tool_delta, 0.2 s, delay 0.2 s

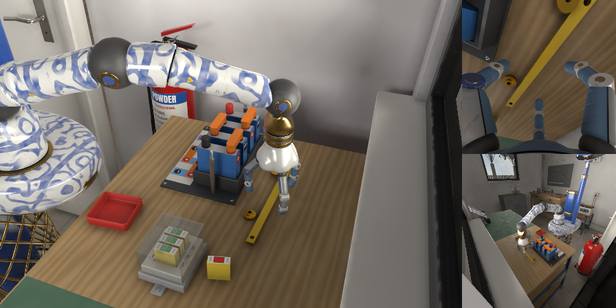R 101 647 701, 1 100 0, 94 -1 -33, 96, tips 0 -60 147, 47 27 147, -46 27 147. Base. Camera 692, 0 61 80, 100 0 0

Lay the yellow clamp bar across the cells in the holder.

R500499504500500502468t500513499i484490489m516490488 B500500500
